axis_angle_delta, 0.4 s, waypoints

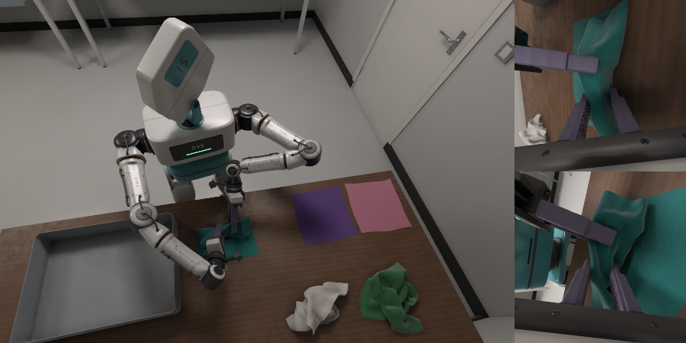R 417 -5 845, -73 27 -62, 65 0 -76, 32. L 414 49 839, 63 -24 -74, -76 -1 -64, 35. Base. Camera 752 -38 1888, -46 23 -86, 35 93 6

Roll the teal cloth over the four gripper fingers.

right position: 0.0 0.0 0.1; rotation: 0.83 0.46 0.32 0.6; gripper: 2.4
left position: 0.0 0.0 -0.2; rotation: 0.71 0.42 -0.57 0.4; gripper: 2.5
base: 0.0 0.0 0.0
